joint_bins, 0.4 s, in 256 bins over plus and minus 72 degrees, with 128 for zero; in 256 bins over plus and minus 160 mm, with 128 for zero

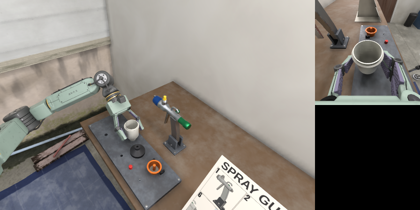R joints -77 68 72 101 -120 -86 -119, 686 59 884, 7 -82 -57, -100 -8 0, 74. Torso joints 615. Base. Camera 479 -380 1466, 45 60 -67, 83 -56 5

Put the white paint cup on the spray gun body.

128 128 128 128 128 128 128 105 128 128 128 128
